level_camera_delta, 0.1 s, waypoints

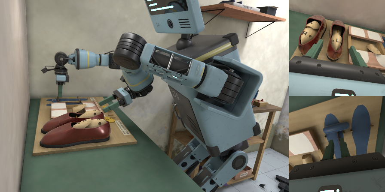R -451 350 1131, -3 100 -1, -39 0 92, 18. L -152 304 871, -81 46 -35, -40 0 92, 77. Base. Camera 423, 3 26 96, 99 -11 0

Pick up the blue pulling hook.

R497499502501500500500 L500499499500500500500 B500500500
